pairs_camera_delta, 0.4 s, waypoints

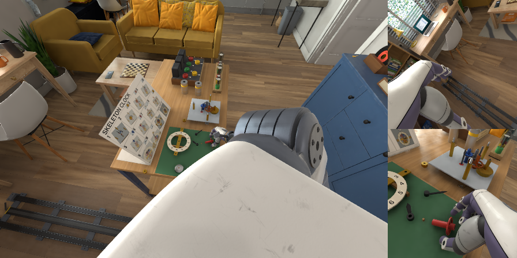R 102 65 853, -40 56 73, -8 -81 58, 29, tips 15 17 124, 15 78 126, 6 44 74, -10 40 66, -21 39 60. L -477 47 265, 0 57 82, 78 51 -36, 96, tips 15 12 123, 21 -106 124, 4 -106 125, -13 -107 122, -28 -104 102. Base. Head -52 55. Camera 767, 0 -57 -82

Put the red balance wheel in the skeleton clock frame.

R: position x=+0 y=+0 z=+0 rotation rx=+0.7 ry=-0.4 rz=-0.2 grip=-11 thumb thumb_x=+0 thumb_y=+7 thumb_z=+0 index index_x=+0 index_y=-10 index_z=+0 middle middle_x=-1 middle_y=+0 middle_z=+0 ring ring_x=-1 ring_y=+0 ring_z=+0 little little_x=+0 little_y=+0 little_z=+0 | L: position x=+0 y=+0 z=-1 | base forward=+0 left=+0 turn_left=+0.1
